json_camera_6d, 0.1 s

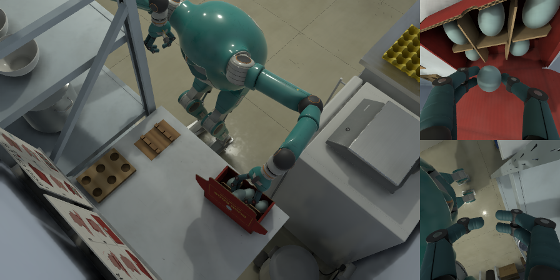R -208 -381 1503, -10 50 86, -88 37 -31, 18, tips 0 -18 130, 12 16 130, -12 17 130. L 111 202 1318, -57 59 57, 50 80 -33, 36, tips 0 27 145, 12 -25 146, -12 -28 147. Base. Camera 1376, 4 -45 -89
{"right": {"position": [-0.208, -0.381, 1.503], "rotation": [0.470, 0.788, -0.398, -0.877, 0.366, -0.311], "gripper": 0.018, "thumb": [0.000, -0.018, 0.130], "index": [0.012, 0.016, 0.130], "middle": [-0.012, 0.017, 0.130]}, "left": {"position": [0.111, 0.202, 1.318], "rotation": [0.650, -0.092, 0.754, 0.497, 0.802, -0.332], "gripper": 0.036, "thumb": [0.000, 0.027, 0.145], "index": [0.012, -0.025, 0.146], "middle": [-0.012, -0.028, 0.147]}, "base": [0.000, 0.000, 0.000]}

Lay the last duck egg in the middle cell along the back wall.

{"right": {"position": [-0.209, -0.382, 1.503], "rotation": [0.470, 0.788, -0.398, -0.877, 0.366, -0.310], "gripper": 0.018, "thumb": [0.000, -0.018, 0.130], "index": [0.012, 0.017, 0.130], "middle": [-0.012, 0.017, 0.130]}, "left": {"position": [0.109, 0.213, 1.321], "rotation": [0.654, -0.084, 0.751, 0.496, 0.798, -0.342], "gripper": 0.022, "thumb": [0.000, 0.016, 0.143], "index": [0.012, -0.018, 0.145], "middle": [-0.012, -0.018, 0.145]}, "base": [0.000, 0.000, 0.000]}
